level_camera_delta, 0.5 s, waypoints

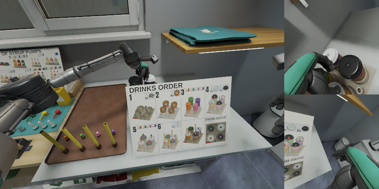R 370 247 182, 0 100 0, 68 0 74, 96, tips 15 -12 123, 21 106 124, 4 106 125, -13 107 122, -28 104 102. L -3 320 504, 1 100 0, -38 0 -92, 44, tips 15 -17 125, 23 -76 126, 6 -76 126, -10 -41 63, -22 -40 58. Base. Camera 483, -3 64 77, 100 4 0

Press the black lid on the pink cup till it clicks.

R500502500499499501500 L550515505500500500500t500500500i500500500m500500500r500500501l501500502 B500500500
